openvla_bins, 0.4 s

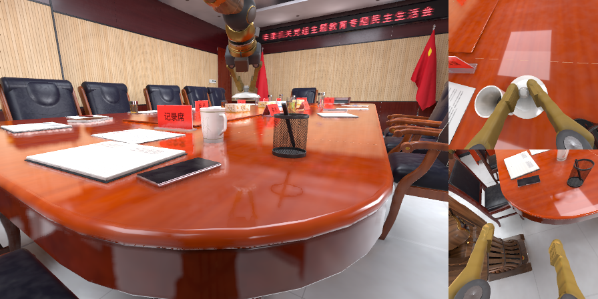R 224 -97 66, -58 57 59, 79 21 57, 100. L 65 -188 654, 16 52 84, 98 4 -21, 16. Camera 141, -1 -97 -23

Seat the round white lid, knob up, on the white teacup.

128 128 128 128 128 128 255 128 128 128 128 128 128 0
